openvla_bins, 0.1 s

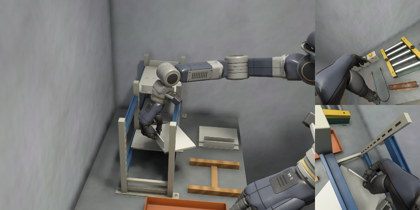R -5 108 1325, 25 75 62, -87 45 -19, 1, tips 15 41 124, 23 57 125, 7 57 124, -10 43 56, -22 42 51. L 181 215 631, -1 86 51, 100 0 3, 96, tips 15 12 123, 21 -106 124, 4 -106 125, -13 -107 122, -28 -104 102. Base. Camera 1812, 1 -86 -51

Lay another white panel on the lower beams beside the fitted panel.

128 131 127 128 116 120 0 128 128 128 128 128 128 128 128 128 128 128 128 128 128 128 128 128 128 128 128 128 255 128 128 128 128 128 128 128 128 128 128 128 128 128 128 128 128 128 128
